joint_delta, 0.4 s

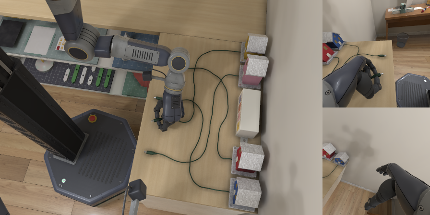R joints 43 50 -41 100 32 -98 14, 541 -271 332, 0 0 -100, 100 0 0, 96, tips 15 -12 123, 21 106 124, 4 106 125, -13 107 122, -28 104 102. L joints -23 8 31 77 37 -88 -56, 373 88 29, -39 -21 -90, -58 81 6, 1, tips 18 -34 106, 19 -56 108, 6 -44 66, -10 -41 59, -21 -40 54. Torso joints 728. Base. Camera 521 -224 971, -15 36 -92, 94 33 -3

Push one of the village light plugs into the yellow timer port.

R500500500499500501500500 L466441493587439694892499t500497498i500505497m500500498r499499498l500499498 B500500500
